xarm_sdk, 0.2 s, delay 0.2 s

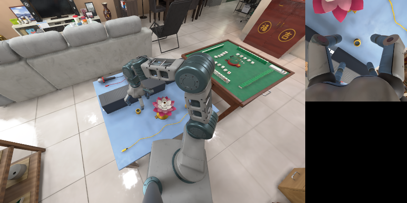R 389 320 172, -1 -1 -100, -53 85 0, 111, tips 0 -65 157, 65 0 157, 0 65 158, -66 0 158. Base. Head 8 56. Camera 10 172 745, 55 8 -83, 14 -99 0
arm.set_servo_cartesian([388.9, 319.6, 171.7, -179.7, -0.6, -148.3])
arm.set_gripper_position(589)
arm.move_thumb(0.0, -64.7, 157.3)
arm.move_index(65.4, 0.0, 157.4)
arm.move_middle(0.0, 65.4, 157.7)
arm.move_ring(-65.5, 0.0, 157.5)
base.move(0.0, 0.0, 0.0)
head.move(7.9, 56.0)

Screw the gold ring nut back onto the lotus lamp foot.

arm.set_servo_cartesian([388.2, 342.3, 82.4, -180.0, 0.0, -129.9])
arm.set_gripper_position(586)
arm.move_thumb(0.0, -64.5, 157.3)
arm.move_index(65.8, 0.0, 157.5)
arm.move_middle(0.0, 65.8, 157.7)
head.move(7.8, 55.9)
